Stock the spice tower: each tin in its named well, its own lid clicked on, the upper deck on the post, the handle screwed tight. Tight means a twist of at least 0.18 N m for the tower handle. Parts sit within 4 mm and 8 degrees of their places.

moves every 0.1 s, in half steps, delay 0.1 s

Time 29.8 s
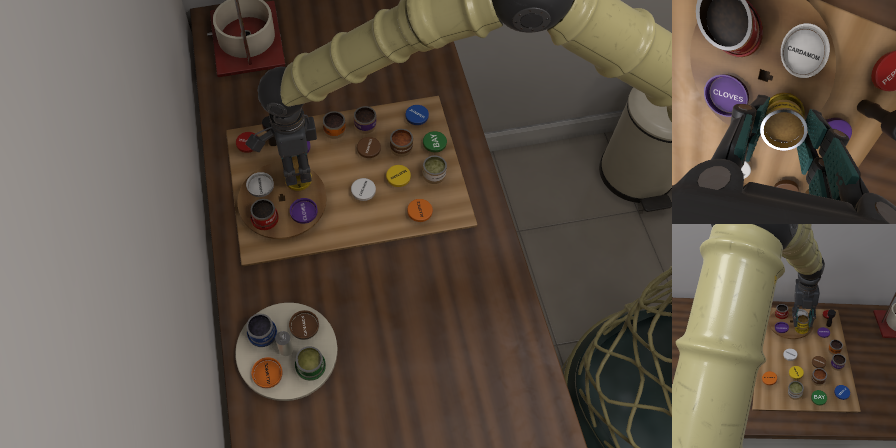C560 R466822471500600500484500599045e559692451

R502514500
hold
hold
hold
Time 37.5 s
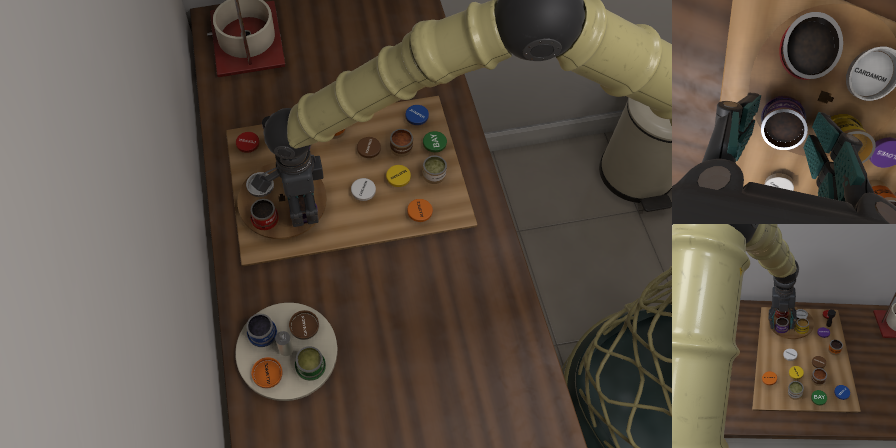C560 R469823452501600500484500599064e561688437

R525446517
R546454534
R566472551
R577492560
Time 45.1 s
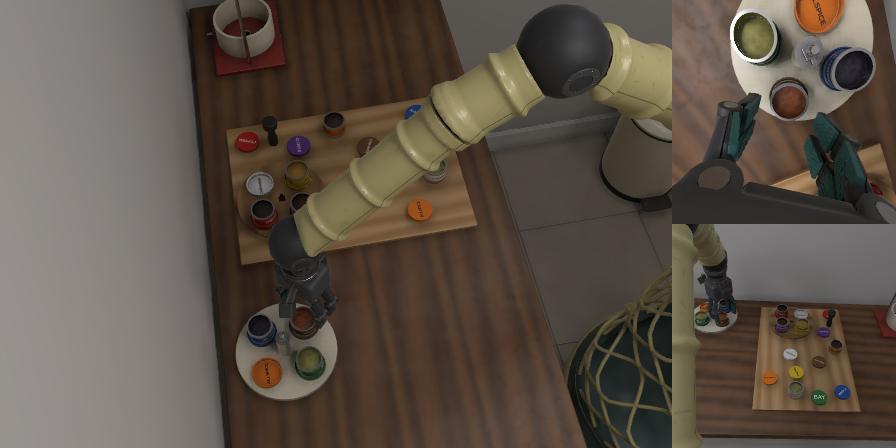C560 R476817398500600500419500559064e568683422

R566498581e532454550
R566500583e530458551
R568500583
R568500583
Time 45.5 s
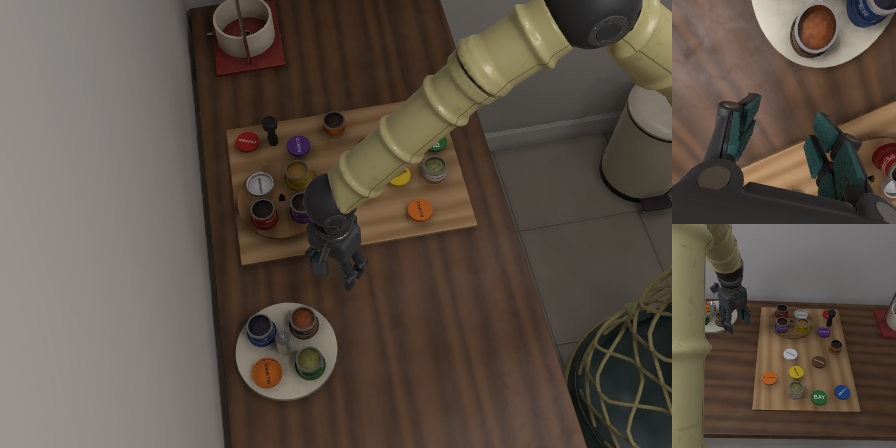C560 R488817414500600499419500559064e574675431

R566500581
R566502581
R566502581
R566502581
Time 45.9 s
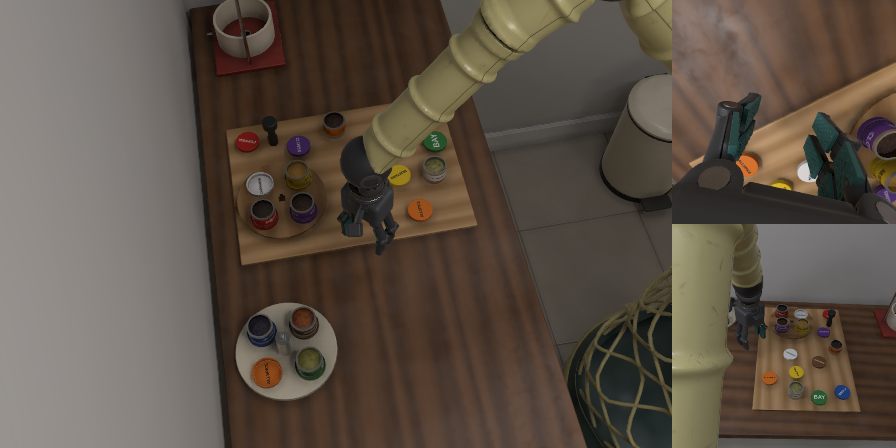C560 R505817434500600499419500559064e583666446

R566502583
R566500583
R566500581
R566502581
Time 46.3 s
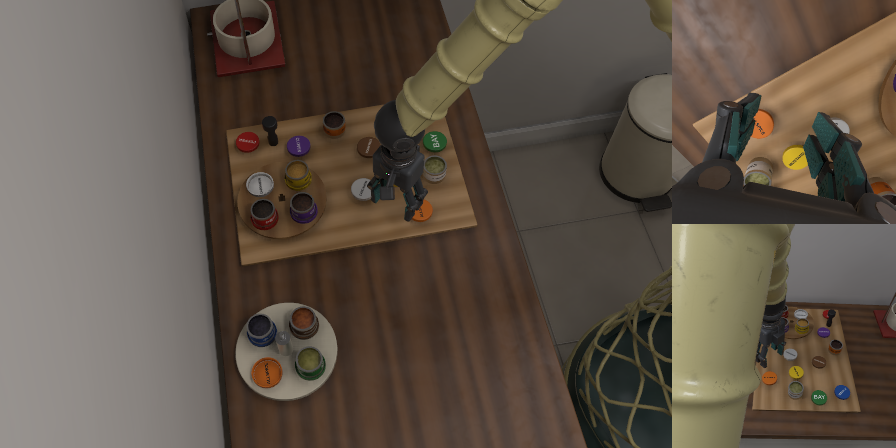C560 R519818452500600499419500558064e591661459

R566506579
R563508577
R549510560
R534512540
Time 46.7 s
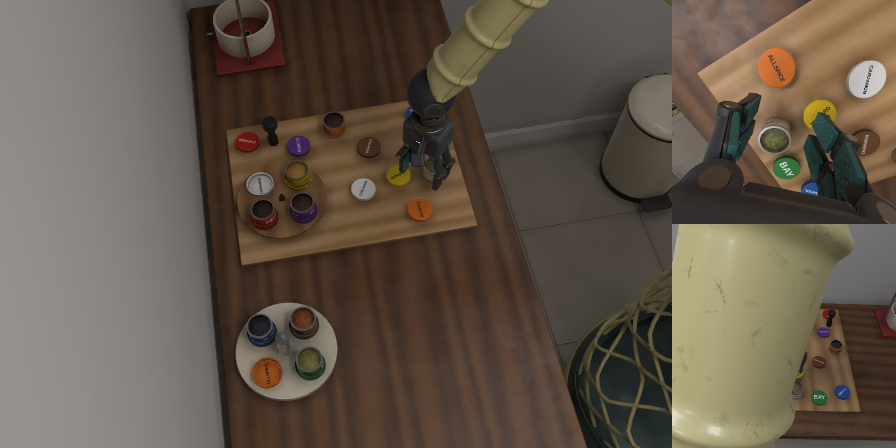C560 R533819469500600499419500559064e597659470

R515508519
R504502506
hold
hold
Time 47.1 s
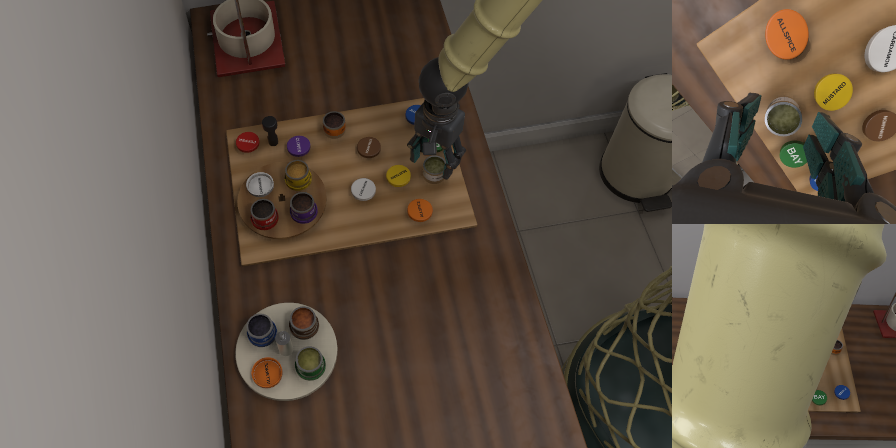C560 R536821473500600500419500558064e597659471

R502514500
R502530500
R500538500
R500534500
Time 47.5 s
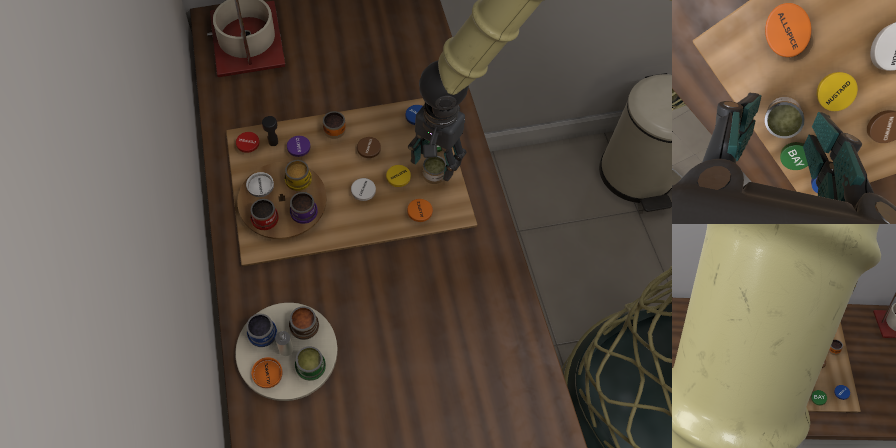C560 R537825473500600500419500559064e593662471

R502518498
R502504498
hold
hold
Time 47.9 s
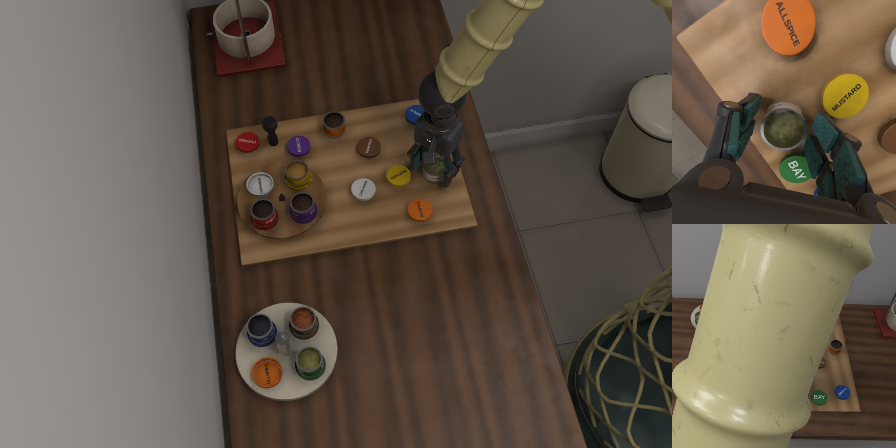C560 R537829473500600500419500559064e591663471

R500500500500500500468
hold
hold
hold
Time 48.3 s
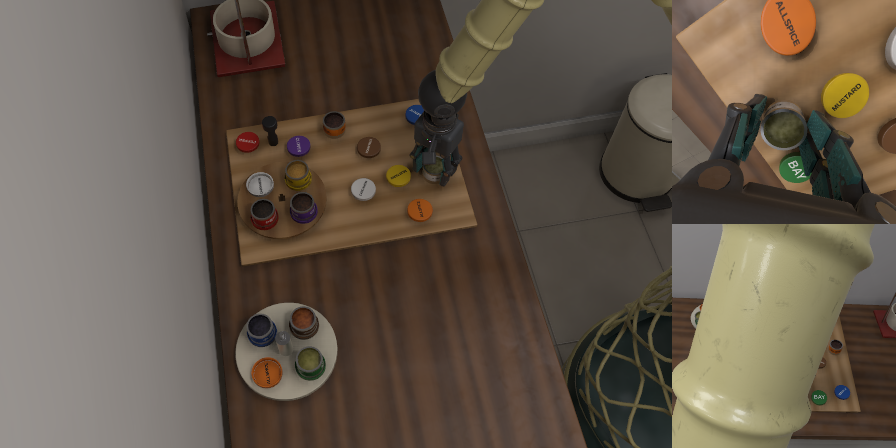C560 R537829473500600500419500559046e591663471

R498496498
R494478498
R486460499
R460448498
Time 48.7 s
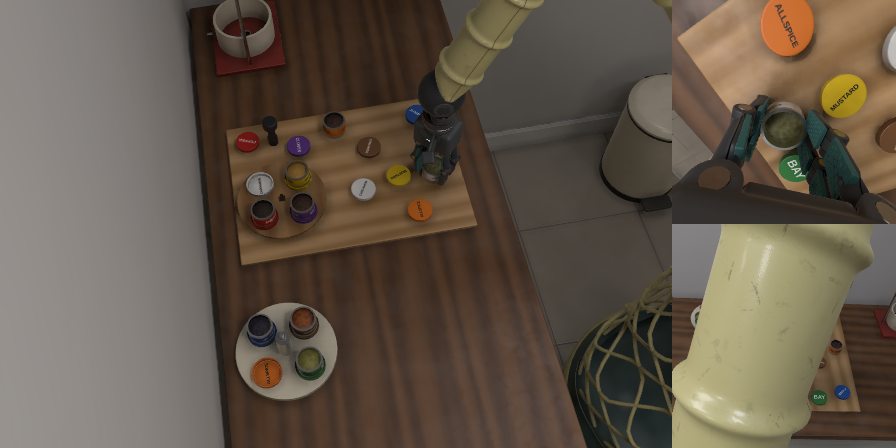C560 R536826473500600500419500559045e594661471

R430448495e503496488
R408462494
R398476493
R396482493
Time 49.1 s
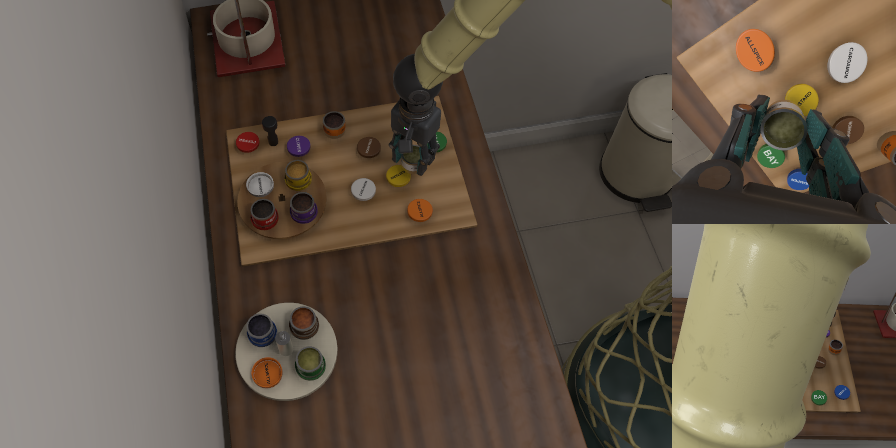C560 R520816472501600500419501558045e591663469

R396484495
R396484493
R398486493
R398486493
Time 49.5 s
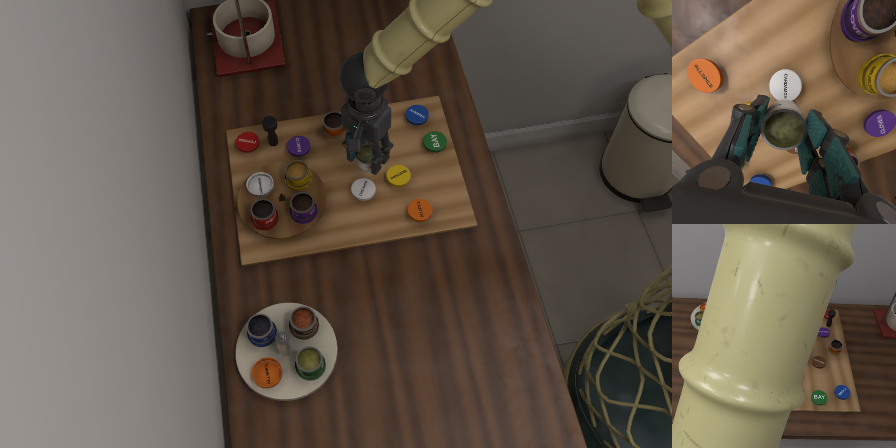C560 R497813471501600500419501559045e580671468

R398484493
R396484493
R396486493
R398490493
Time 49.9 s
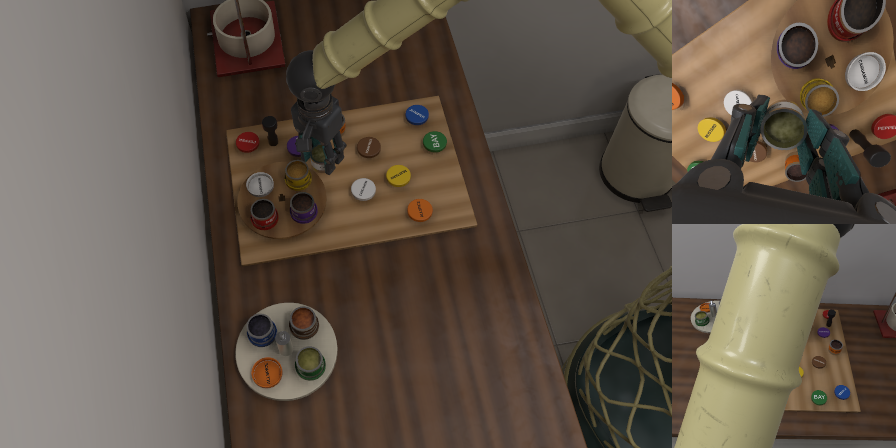C560 R477810470501600500419501559045e572678467

R398498491
R404518494
R414538494
R440546497
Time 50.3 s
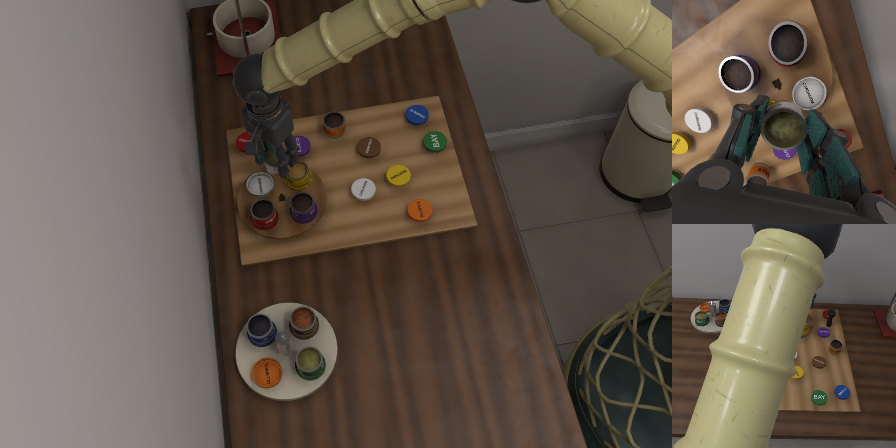C560 R453811469501600500419501559045e556698464

R468542499
R490522498
hold
R504498498
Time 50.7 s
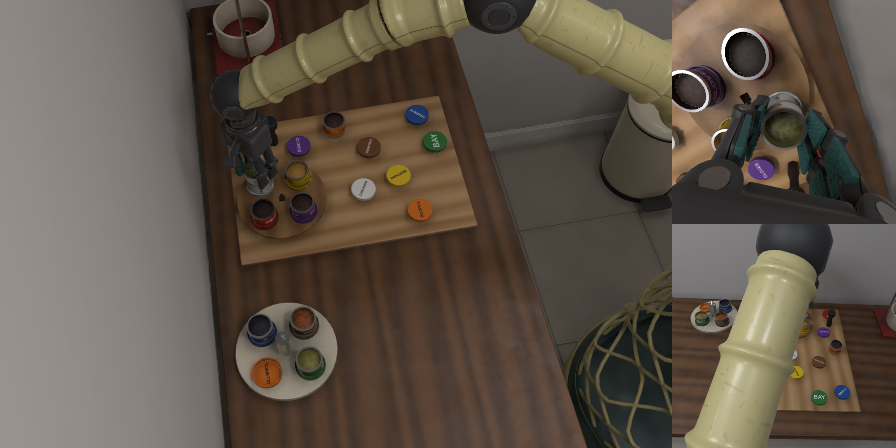C560 R446819469500600500419500559045e552704463

hold
hold
hold
R502510498
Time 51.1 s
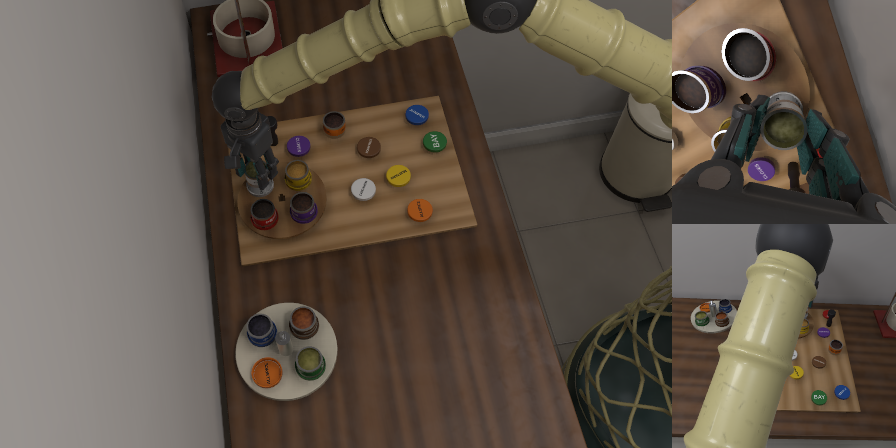C560 R446819468500600500419500559045e552704463

R502522496
R500520498
R500508498
R502508498
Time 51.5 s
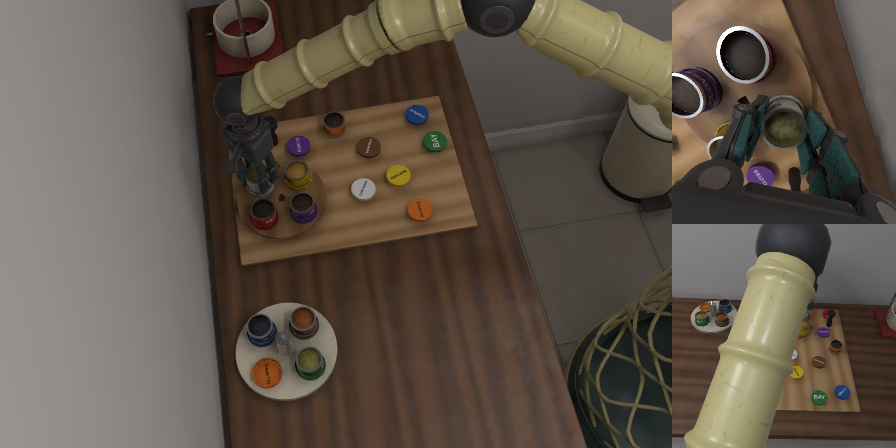C560 R446823468500600500419500559045e551705463

R502516498
R500514500
R500504500
hold
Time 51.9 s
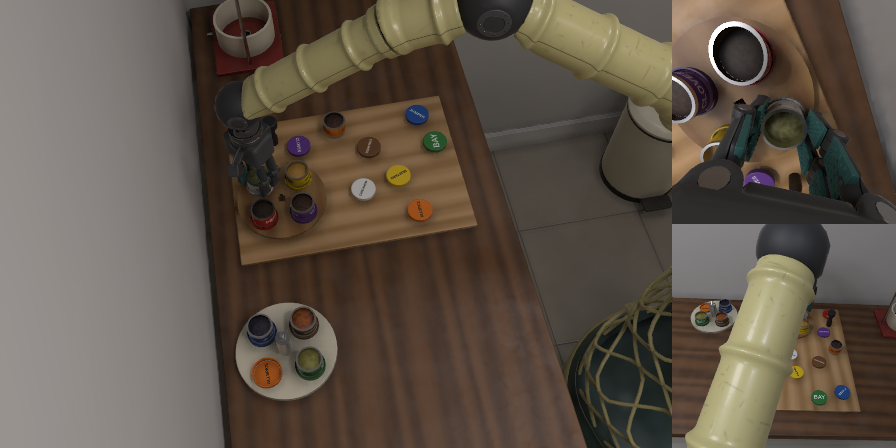C560 R446825468500600500419500559045e550707463

hold
R502500498500500500518
hold
hold
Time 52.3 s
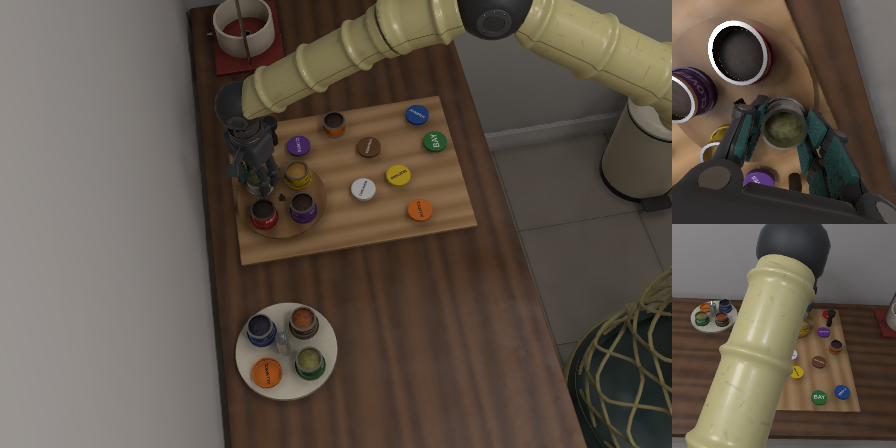C560 R446825468500600500419500559054e550707463

hold
R500486500
R500466500
R506448504
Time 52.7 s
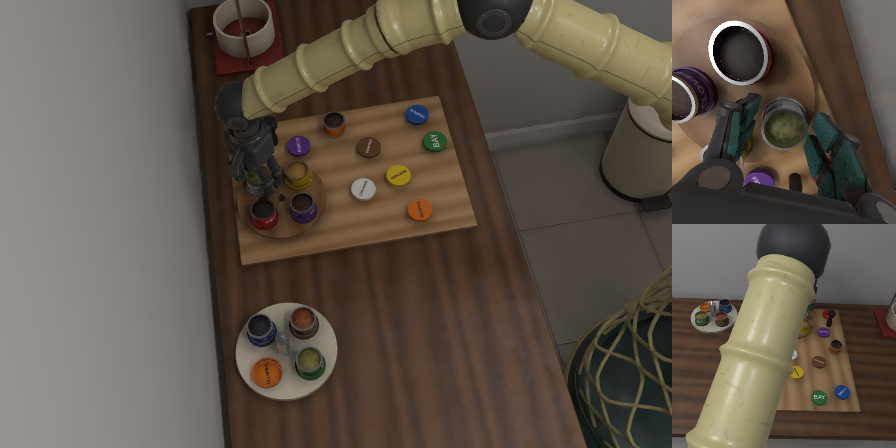C560 R446824468500600500419500559064e551705463

R517436513
R537442532
R558462553e543444530
R573488567
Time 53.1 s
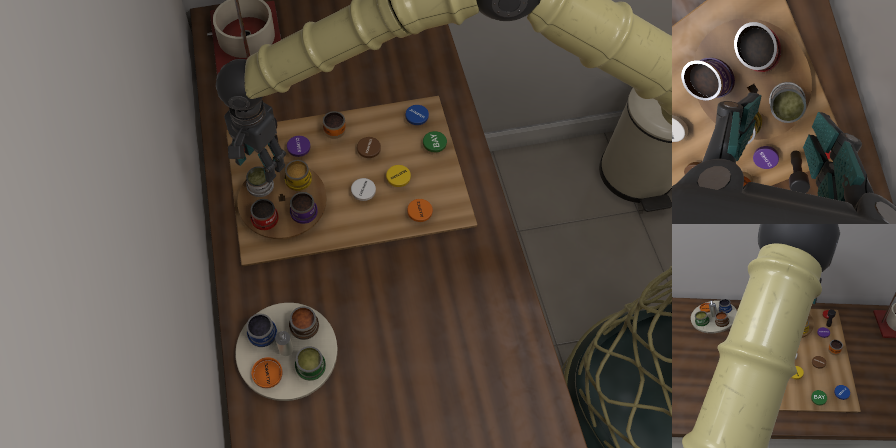C560 R452812473500600500419500559064e559695468

R577502572
R577510572
R577514572
R577520570
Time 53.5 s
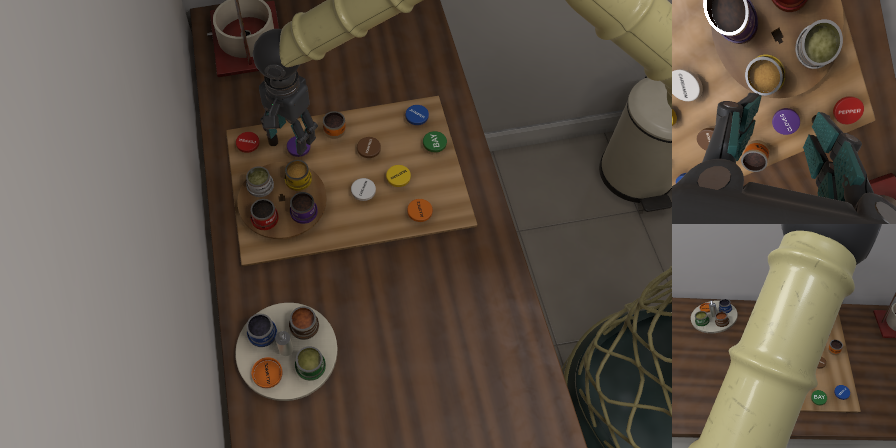C560 R466812487499600499419500559064e566688476

R575524567
R561528557
R542530540
R525522521
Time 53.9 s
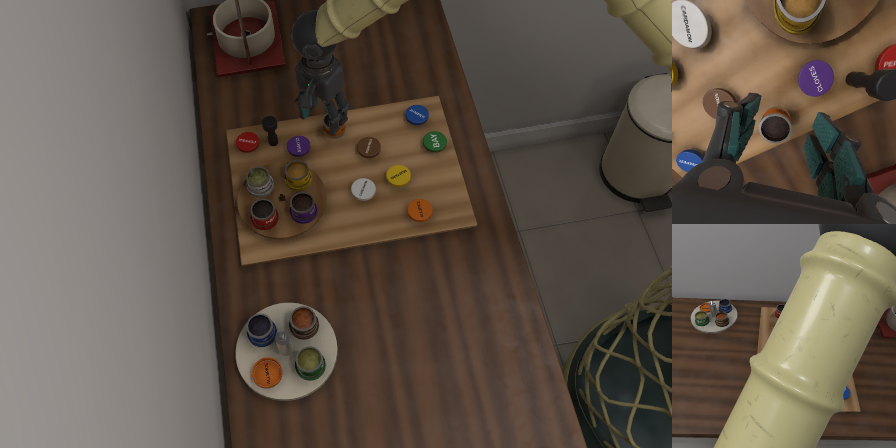C560 R482819502500600499419500559064e574684488

R512510507
hold
hold
hold
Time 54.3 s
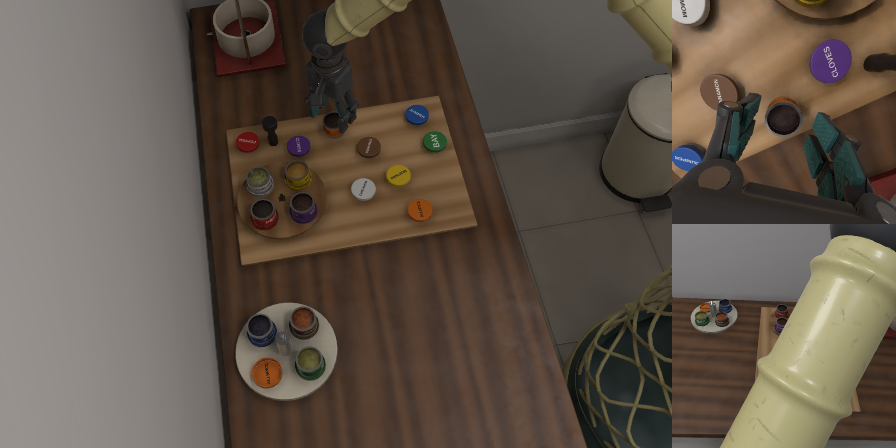C560 R485821504500600500419500559064e574684489

R500512502
R502526502
R502534502
R500532500
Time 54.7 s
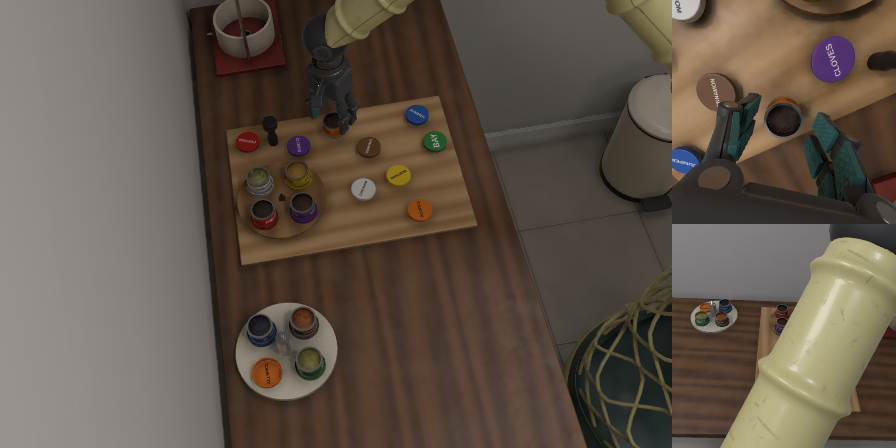C560 R485825505500600500419500559064e572686490

R500518498
R502504498
hold
hold
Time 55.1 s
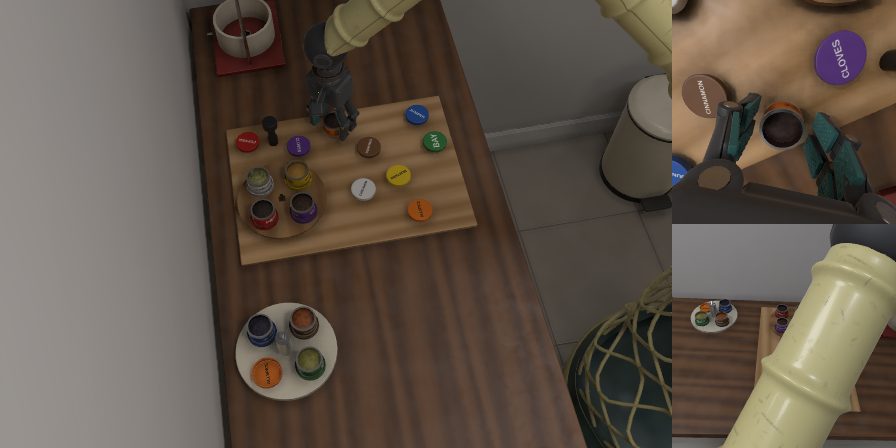C560 R485829505500600500419500559064e571688490

R500498500500500500468
hold
hold
hold
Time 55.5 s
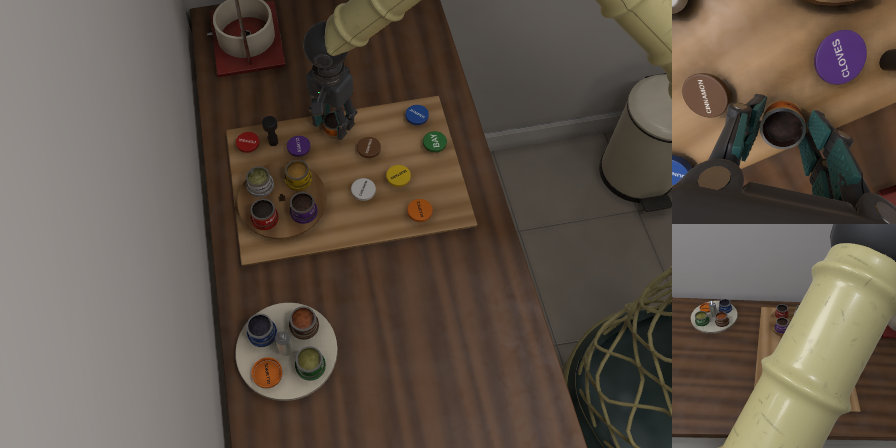C560 R485828505500600500419500559046e571688490

R500496498
R500476496
R499454488
R494440462
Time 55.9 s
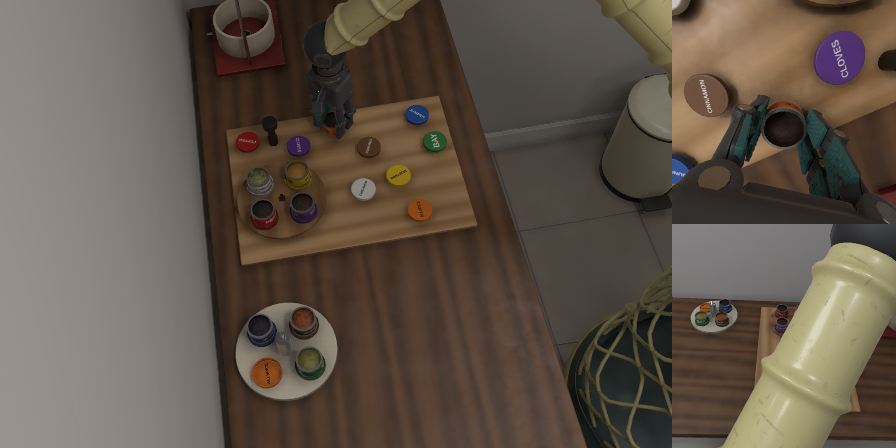C560 R484826505500600500419500559046e573685489

R487438431
R480450407
R477468397
R477480395
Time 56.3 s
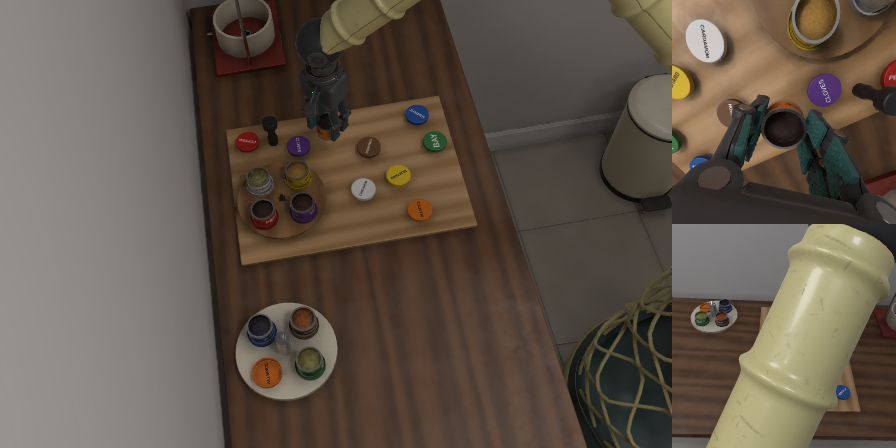C560 R481814489500600500419500559046e573680477

R477484395
R475482391
R475480391
R477482393
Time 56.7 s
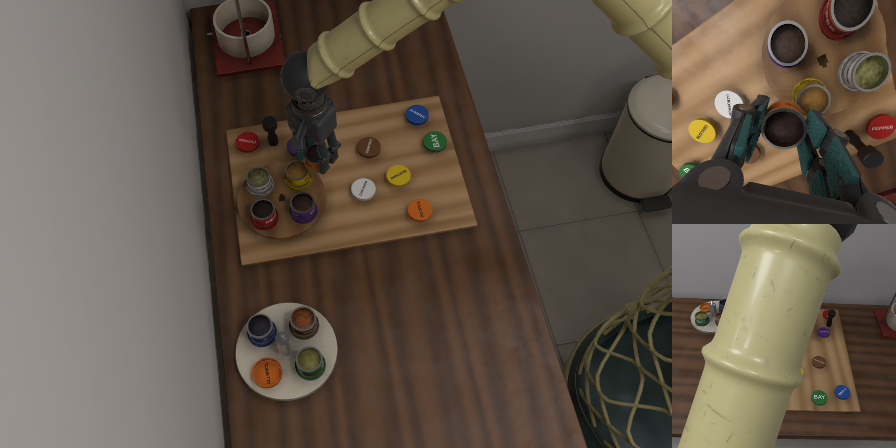C560 R475810466500600500419500559046e570679463

R477484393
R477484393
R477482393e491506428
R477482393e491510428
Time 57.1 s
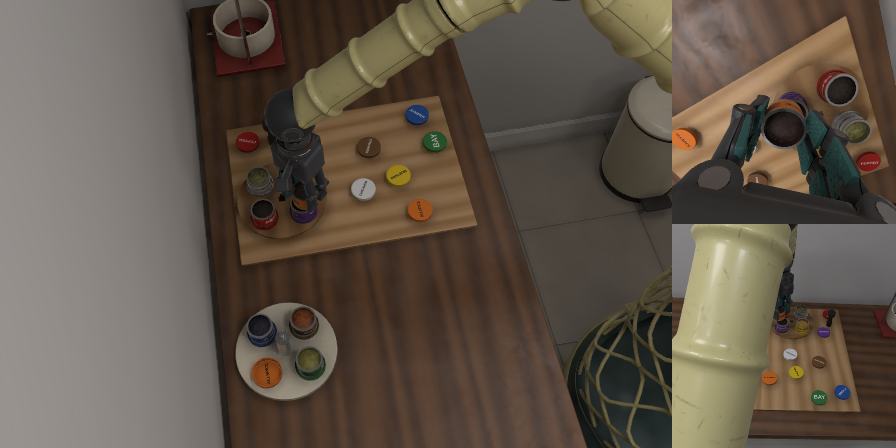C560 R470807442500600500419500559046e568680447

R477482391e491512434
R475482393e491514438
R475482393
R477484395
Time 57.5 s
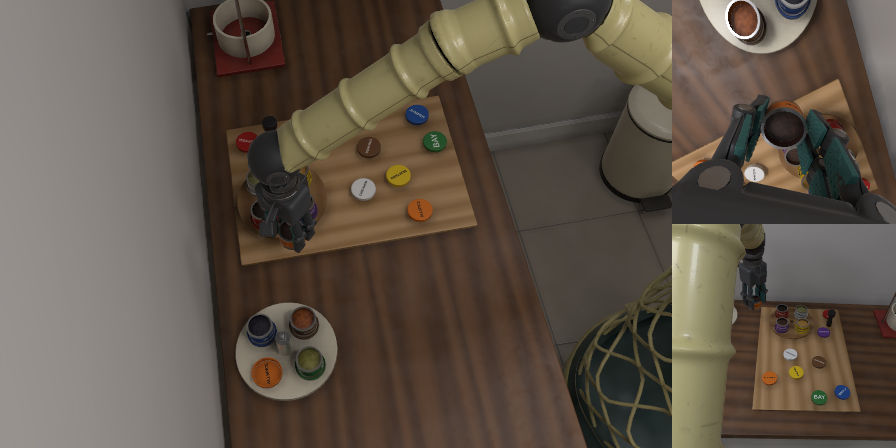C560 R465803418500600500419500559045e566683433

R477484393
R477484393
R475482393
R475484395
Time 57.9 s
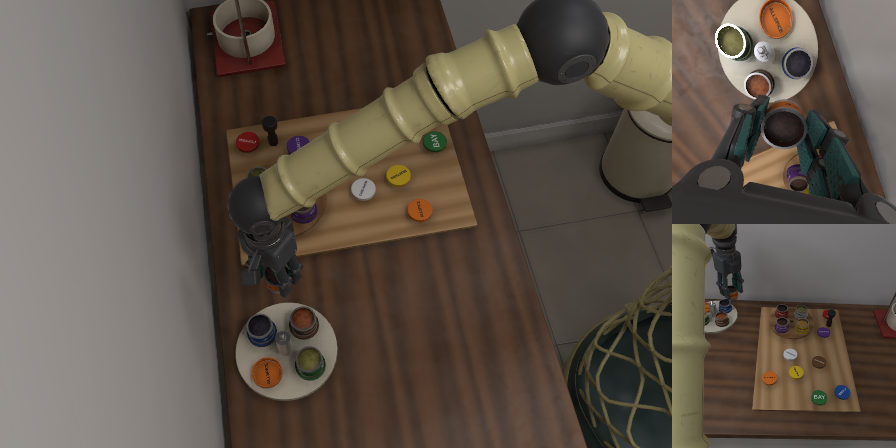C560 R459800395501600500419500559045e564689419

R477492395
R480520407
R483552423
R488580449
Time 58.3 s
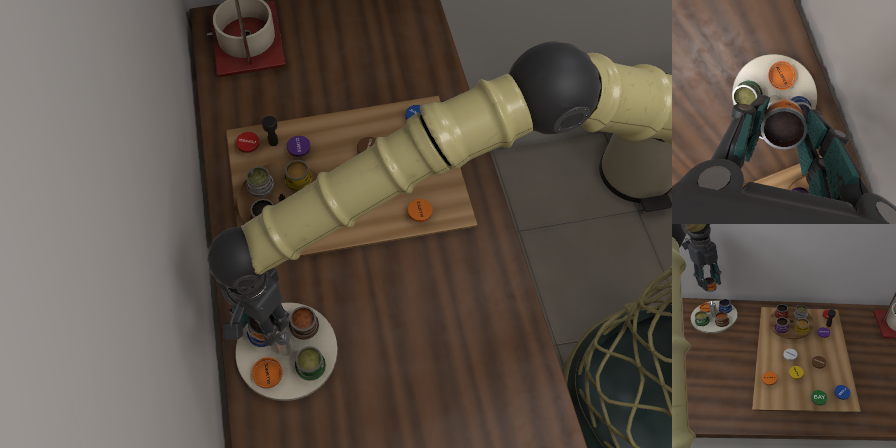C560 R455801374501600500419500559045e560700407

R493594472
R497584488
R500560496
R502530500
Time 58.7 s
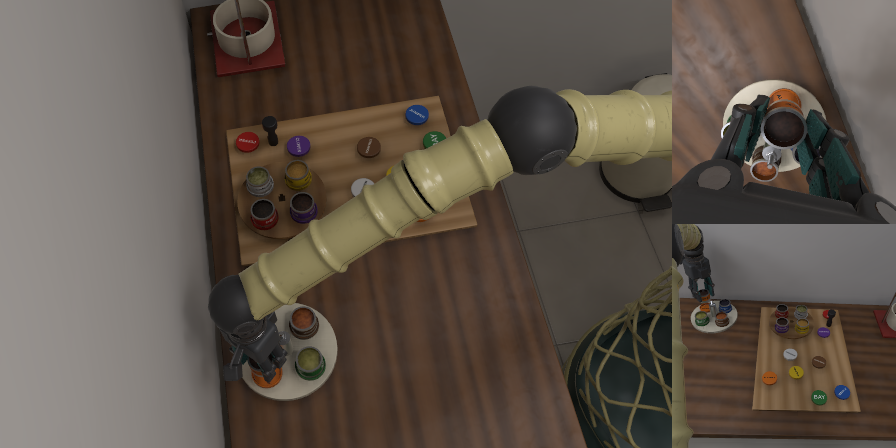C560 R453819368501600500419501558045e555710404

hold
hold
hold
R500512502
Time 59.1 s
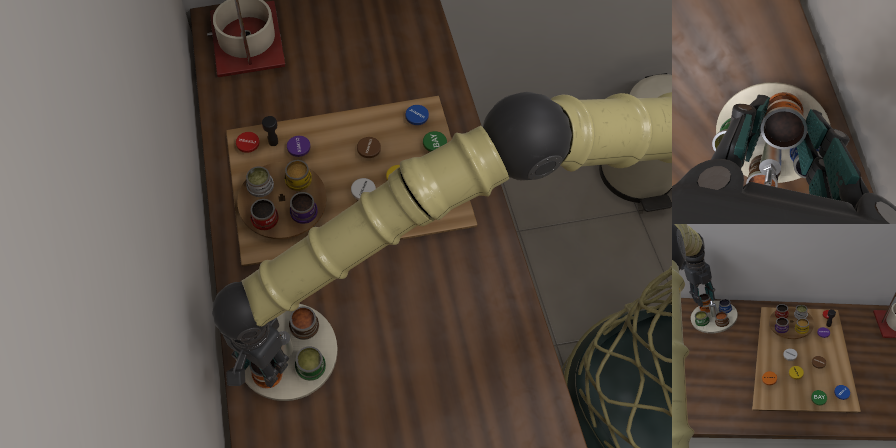C560 R453821368500600500419500558045e555710404

R500522502
R500518500
R502506500
R502508500
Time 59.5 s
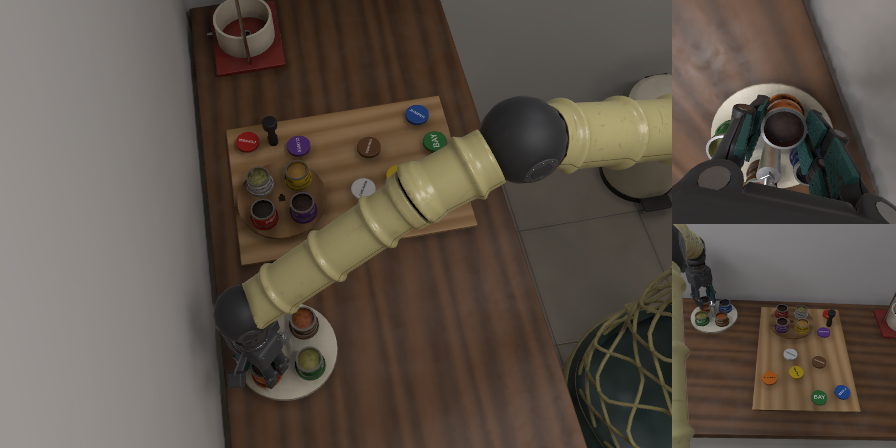C560 R453825368500600500419500559045e554712404

R502516500
R500516500
hold
hold
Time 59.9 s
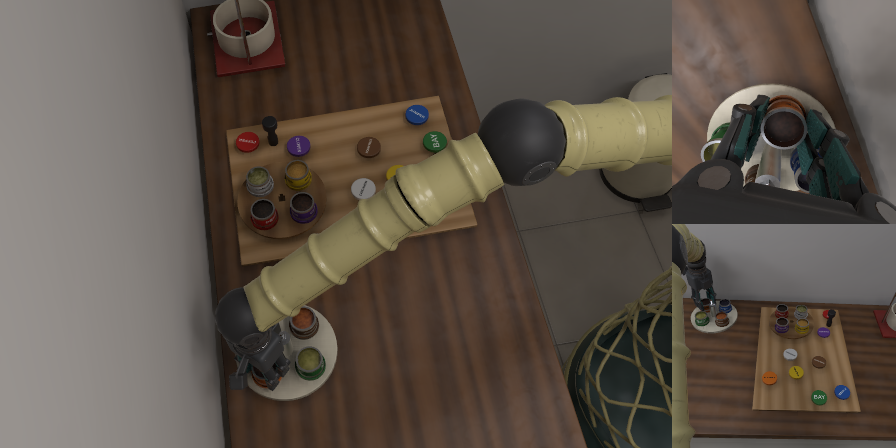C560 R453828368500600500419500559045e553713403

hold
hold
R500500500500500500518
hold
hold
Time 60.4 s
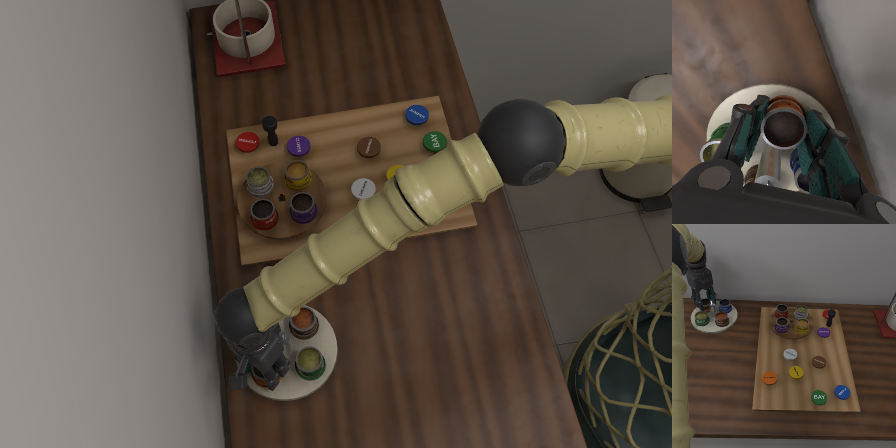C560 R453828368500600500419500559052e553713403

hold
R502488500
R502466498
R502440500
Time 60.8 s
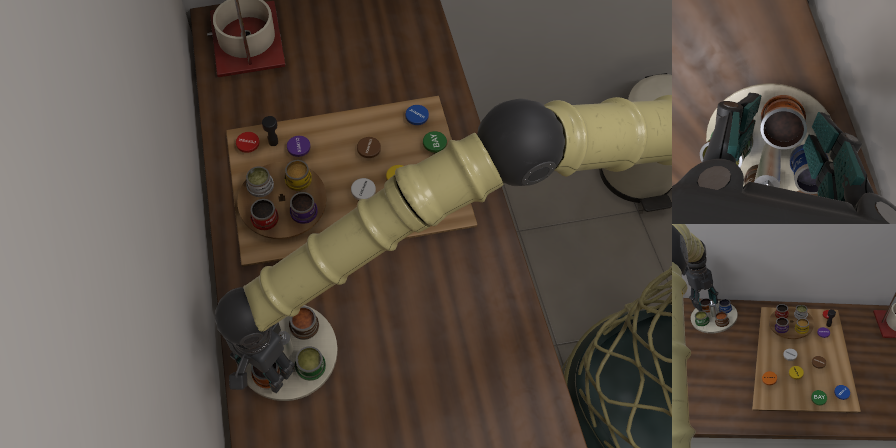C560 R453827368500600500419500559064e554713404

R502418504
R509418524
R522438553e529438527
R532468578
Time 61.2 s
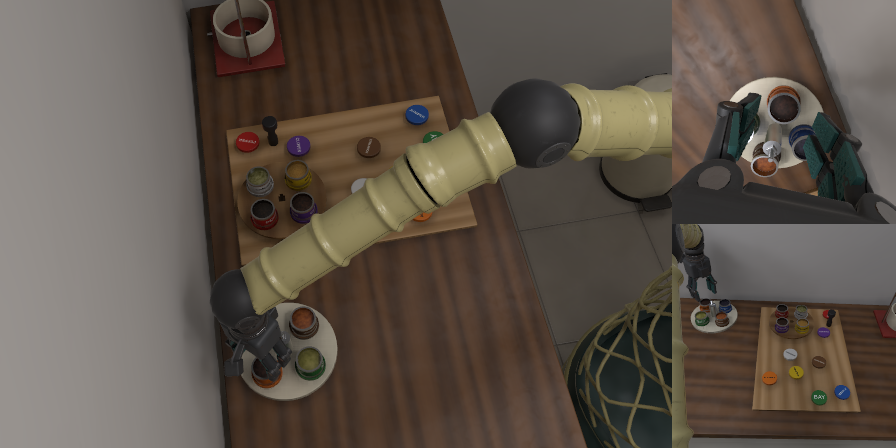C560 R455810372500600500419500559064e559700408

R538490592
R540504598
R541510600
R541510600
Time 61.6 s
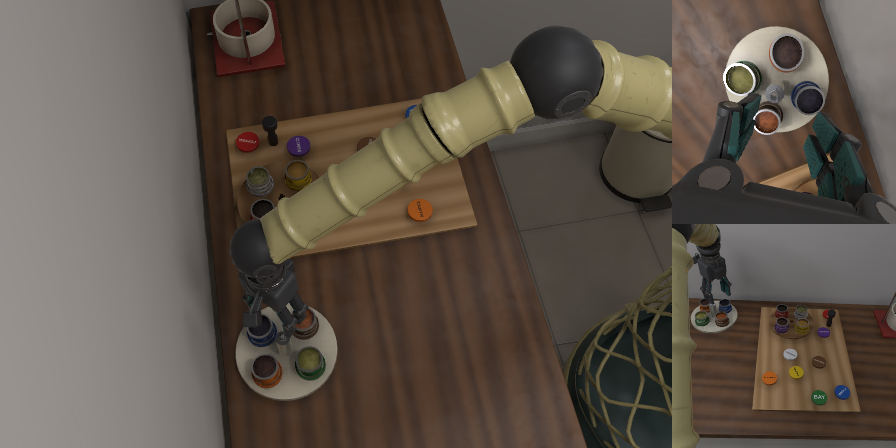C560 R463809392500600499419500559064e564689420

R541510600
R541510600
R541510600
R541512600
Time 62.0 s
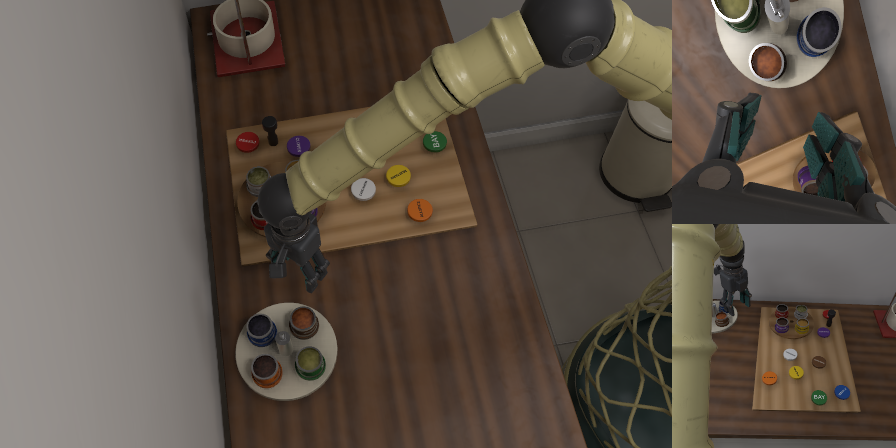C560 R471811411500600499419500558064e567683430

R539512600
R540510598
R541510600
R541510600
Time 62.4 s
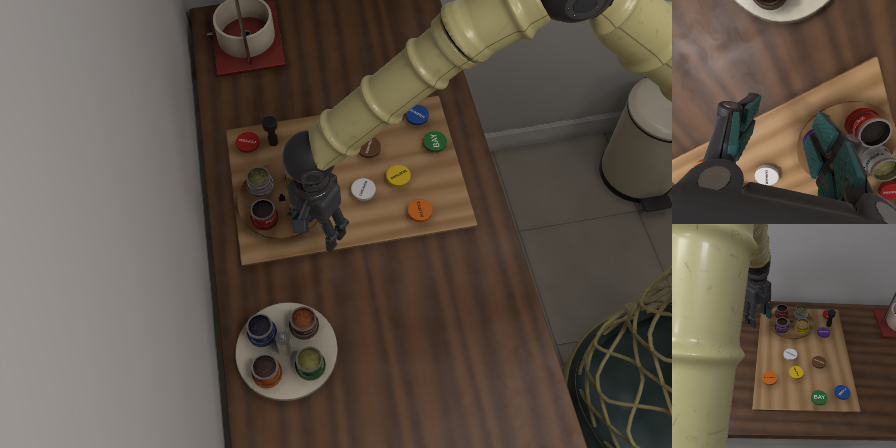C560 R481814436500600499419500558064e571676448

R542510598
R542512598
R540510598
R542512598
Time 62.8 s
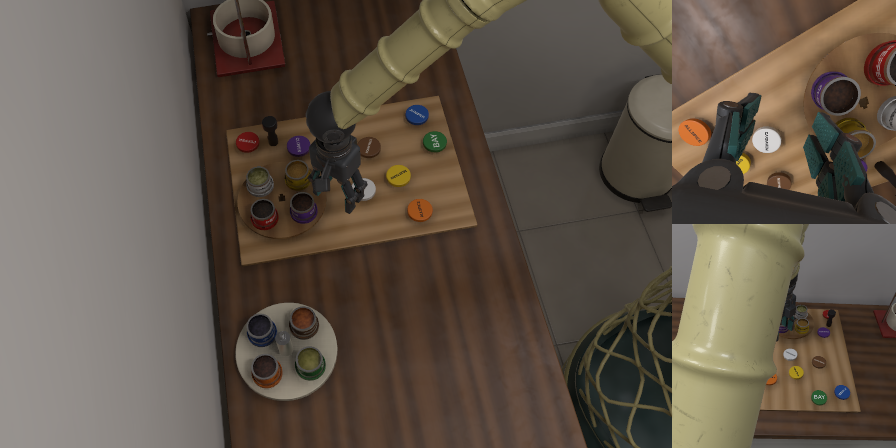C560 R489817455500600499419500558064e574674459

R542514598e518494551
R540518598e516498551
R540524594e513504557
R532528580
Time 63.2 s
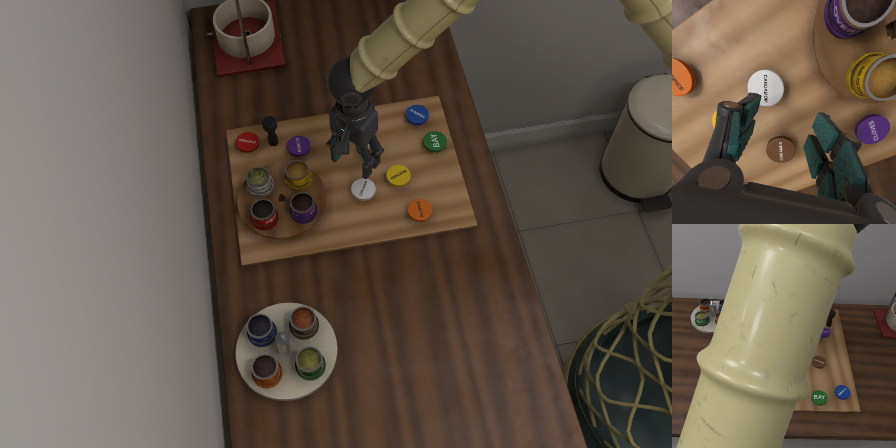C560 R498821479500600499419500558064e579674476

R523530557
R515522533
R506510510
R502500500
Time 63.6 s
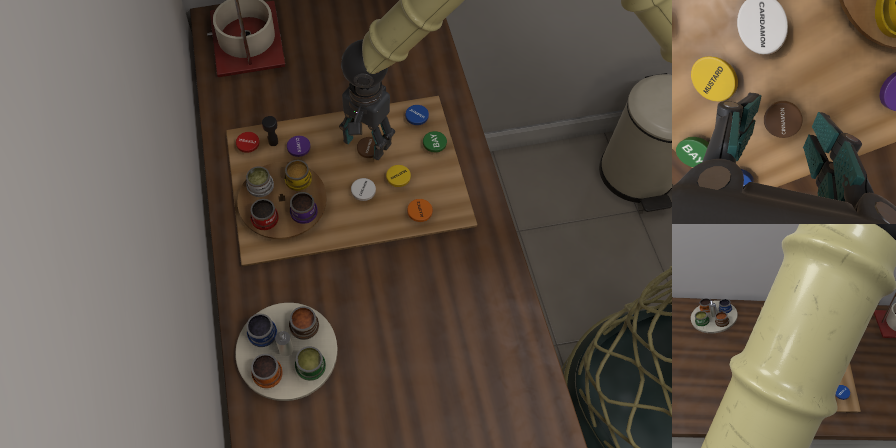C560 R503827490500600499419501558064e579676482

hold
hold
R502508500
R504516502
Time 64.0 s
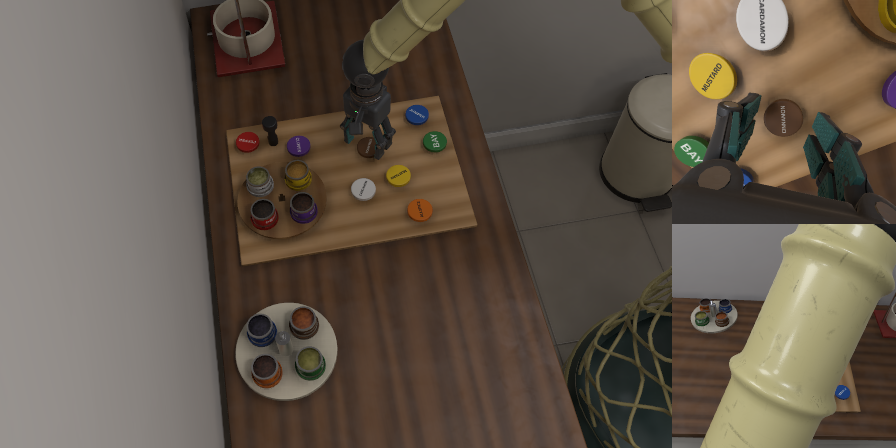C560 R503827490500600500419500559064e579676481

R502520502
R500518500
R500512498
hold
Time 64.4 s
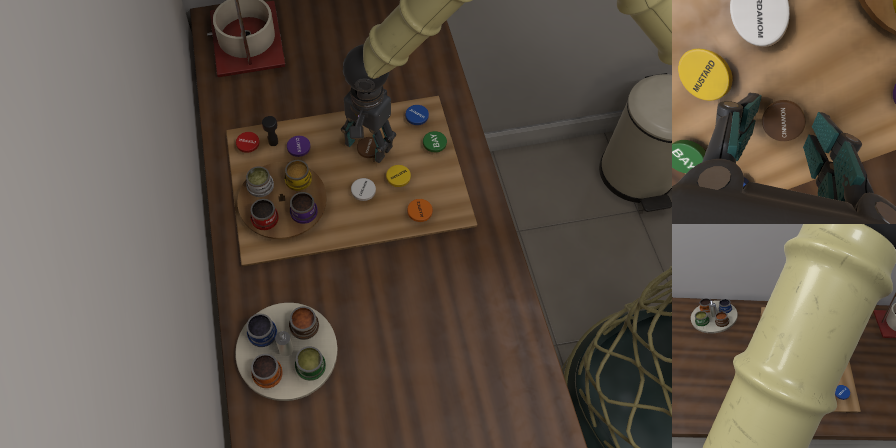C560 R503831491500600500419500559064e577678482

hold
hold
R500498500500500500471
hold
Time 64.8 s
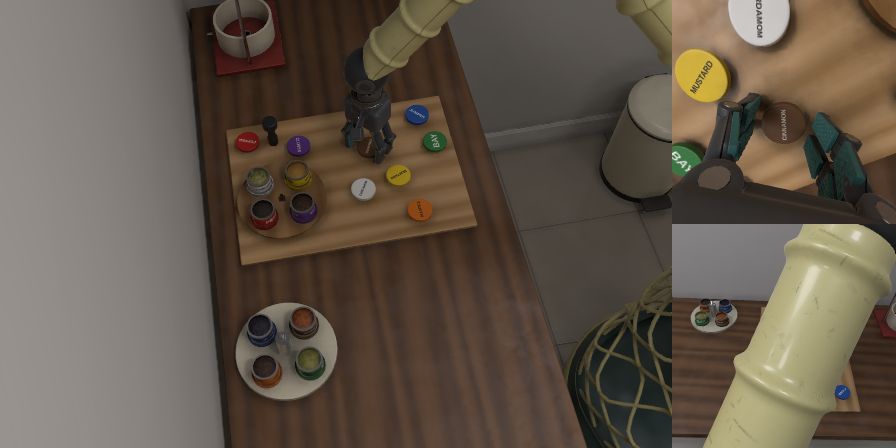C560 R503831491500600500419500559064e577678482

hold
R502498498
hold
hold
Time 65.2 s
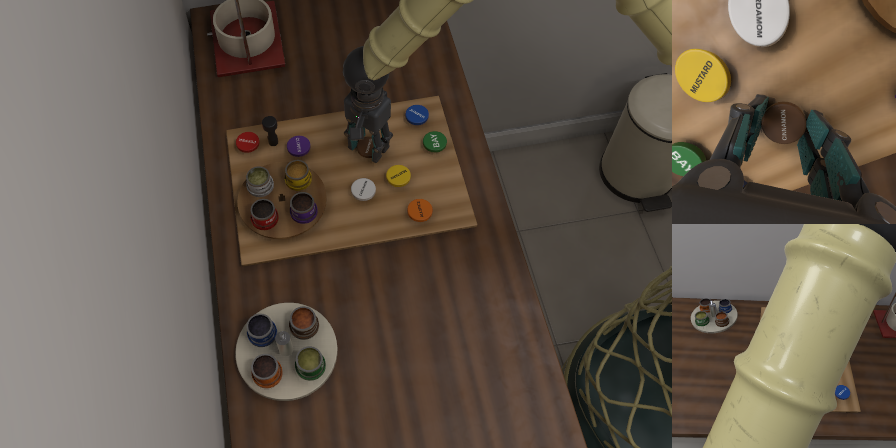C560 R503831491500600500419500559048e577678482

R500490496
R498472492
R491456472
R482450445
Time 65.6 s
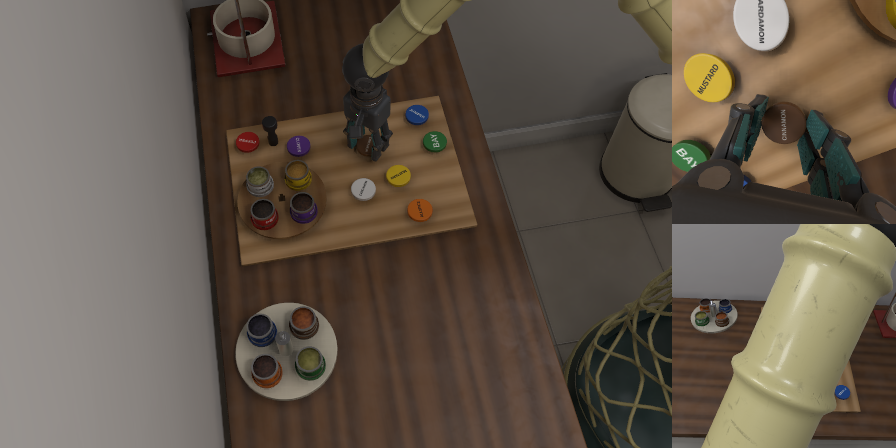C560 R502826488500600499419500559048e579675480

R476458421
R470476409
R468488402
R466492402
